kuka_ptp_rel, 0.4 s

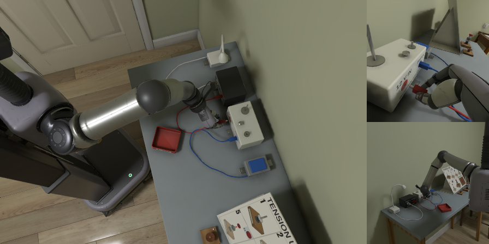R joints 120 27 6 99 80 61 19, 488 -388 46, 47 -31 -82, -55 -84 0, 3, tips 14 28 104, 14 49 106, 6 38 53, -8 36 47. Torso joints 740. Base. Camera 166 -579 1154, 19 25 -95, 71 -70 -4

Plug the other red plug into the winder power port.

PTP_REL {A1 -0.60, A2 0.36, A3 0.49, A4 -2.29, A5 1.20, A6 -0.41, A7 -3.14}
GRIP(0.0)
